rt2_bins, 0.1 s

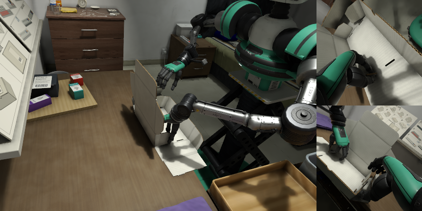R 406 -137 890, 35 23 -91, 83 37 41, 67, tips 15 6 124, 21 88 125, 4 88 125, -13 88 121, -27 90 109. L 489 100 786, 12 21 -97, -7 98 20, 27, tips 15 -34 125, 20 -46 120, 4 -106 123, -13 -107 121, -28 -103 103. Base. Camera 823 692 1402, -34 -75 -56, -93 34 11

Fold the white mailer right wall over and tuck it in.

0 129 116 128 133 128 110 78 128 128 128 128 128 128 128 128 128 128 128 128 128 128 128 128 128 128 128 128 128 224 128 128 128 128 128 128 128 128 128 128 128 128 128 128 128 128 128 128
